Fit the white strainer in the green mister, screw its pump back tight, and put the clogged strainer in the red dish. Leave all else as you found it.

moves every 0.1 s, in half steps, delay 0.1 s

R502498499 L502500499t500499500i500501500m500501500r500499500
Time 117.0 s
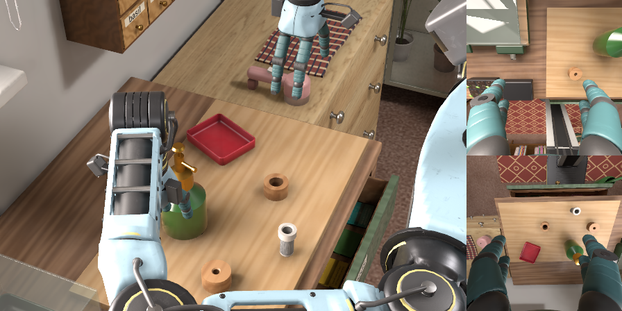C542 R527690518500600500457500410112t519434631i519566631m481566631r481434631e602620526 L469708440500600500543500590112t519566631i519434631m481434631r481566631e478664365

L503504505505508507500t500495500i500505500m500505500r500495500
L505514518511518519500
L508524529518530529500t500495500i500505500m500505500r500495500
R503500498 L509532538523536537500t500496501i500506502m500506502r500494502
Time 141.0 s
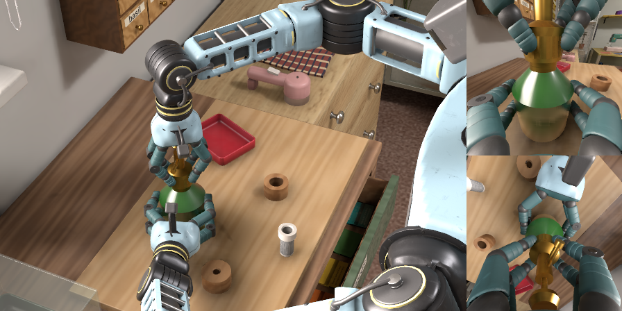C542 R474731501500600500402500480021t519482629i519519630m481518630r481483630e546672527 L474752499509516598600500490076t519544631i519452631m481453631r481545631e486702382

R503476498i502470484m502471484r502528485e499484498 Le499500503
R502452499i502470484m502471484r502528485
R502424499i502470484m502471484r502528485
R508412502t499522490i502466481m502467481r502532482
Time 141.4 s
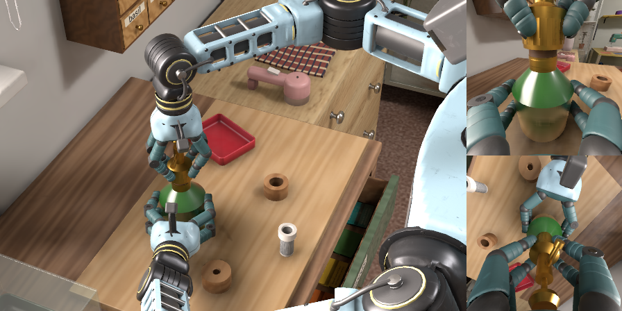C542 R474725501500600500402500480021t519482629i519519630m481518630r481483630e547668527 L474752499509516598600500490076t519544631i519452631m481453631r481545631e486702382

R516416506t499524488i501463477m501464477r502536478
R539442517500502500500t499527486i501459473m501461473r501539474
R563474532500504500500i501459473m501461473r501539474
R588504547500506500500i501460473m501461473r501539474
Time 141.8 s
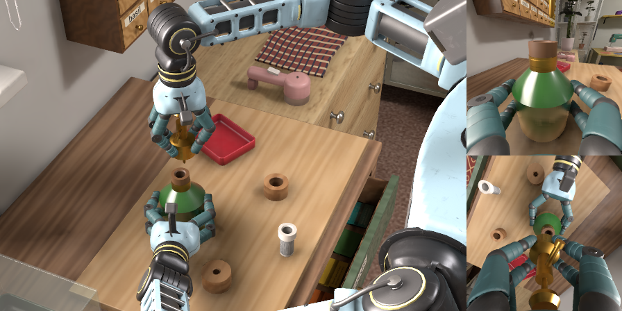C542 R479715503500600500402500480020t519482629i519518630m481517630r481483630e551664531 L474752499509516598600500490076t519544631i519452631m481453631r481545631e486702382

R603526555500508500500i501460473m501461473r501539474
R613538558499508498500i501460473m501461473r502539474
R616544559499508498500i502460473m502461473r502539474
R614548557501510497500i502460473m502461473r502539474
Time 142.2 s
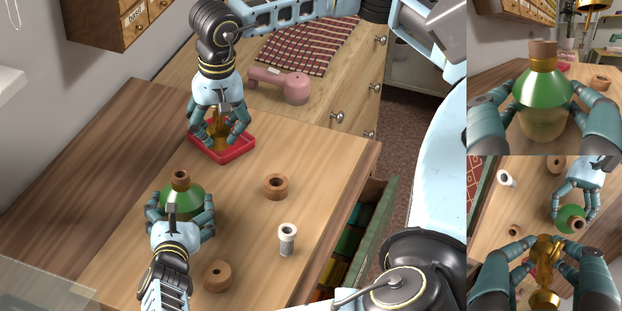C542 R496720513499600500401499485020t519482629i519518630m481517630r481483630e568667542 L474752499509516598600500490076t519544631i519452631m481453631r481545631e486702382

R611556555501510497500i502460473m502461473r502539474
R600568550501510497500i502460473m502461473r502539474
R584582542499508498500i502460473m502461473r502539474
R561584529499508498500i502460473m502461473r502539474
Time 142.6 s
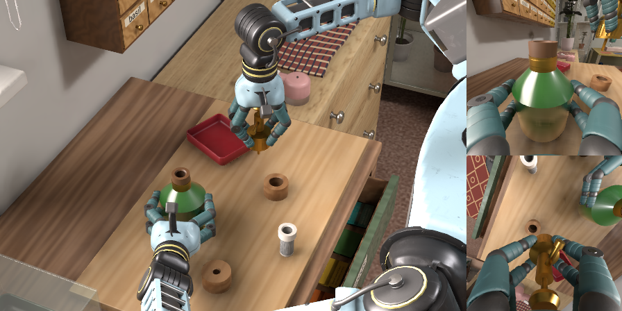C542 R513731522500600500400500490020t519482629i519518630m481517630r481483630e585671548 L474752499509516598600500490076t519544631i519452631m481453631r481545631e486702382

R537574516i502460473m502461473r502539474
R519552506502504499500i502460473m502461473r502539474
R507528500i502460473m502461473r502539474
Ri502460473m502461473r502539474e496494501
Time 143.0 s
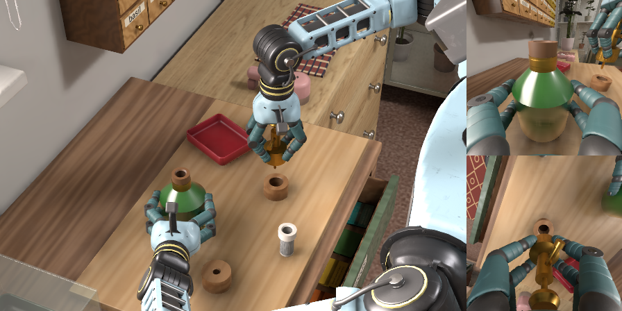C542 R517741524500600500400500493020t519482629i519518630m481517630r481483630e589674548 L474752499509516598600500490076t519544631i519452631m481453631r481545631e486702382

Ri502460473m502461473r502539474
Ri502460473m502461473r502539474
Ri502460473m502461473r502539474
Ri502460473m502461473r502539474
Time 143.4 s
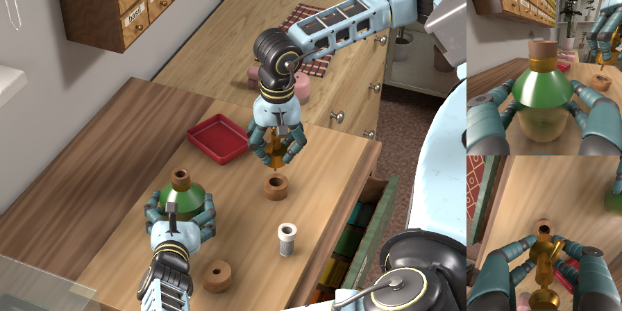C542 R518742524500600500400500493020t519482629i519518630m481517630r481483630e589673548 L474752499509516598600500490076t519544631i519452631m481453631r481545631e485703382

R501498497i502460473m502461473r502539474
R502504492i502460473m502461473r502539474
R501512484i502460473m502461473r502539474
R502520482i502460473m502461473r502539474
R503526483i502460473m502461473r502539474
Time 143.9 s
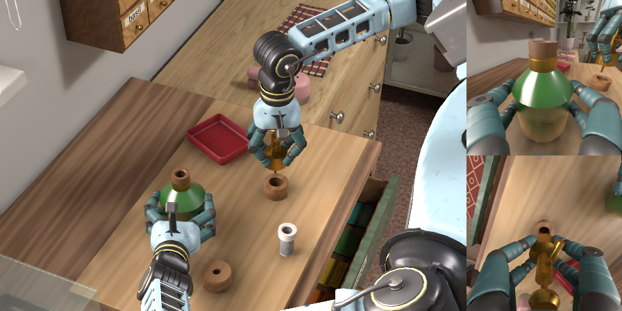C542 R518743523500600500400500493020t519482629i519518630m481517630r481483630e588674548 L474752499509516598600500490076t519544631i519452631m481453631r481545631e485703382

R502528489i502460472m502461472r502539474
R503530493i502460472m502461472r502539474
R502530496i502460473m502461473r502539474
R502530496i502460473m502461473r502539474
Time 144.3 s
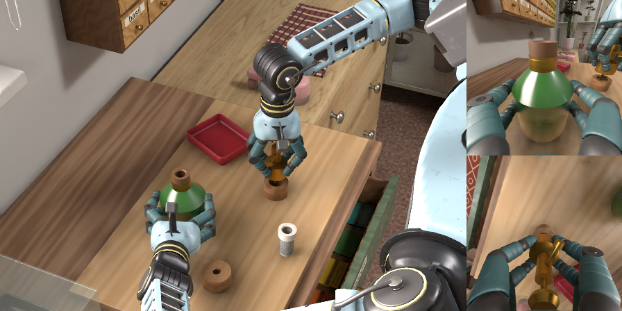C542 R518749522500600500400500493020t519482629i519518630m481517629r481483630e587676548 L474752499509516598600500490076t519544631i519452631m481453631r481545631e485703382

R502524499i502460473m502461473r502539474
R501520497i502460473m502461473r502539474
R501512497i502460473m502461473r502539474
Ri502460473m502461473r502539474
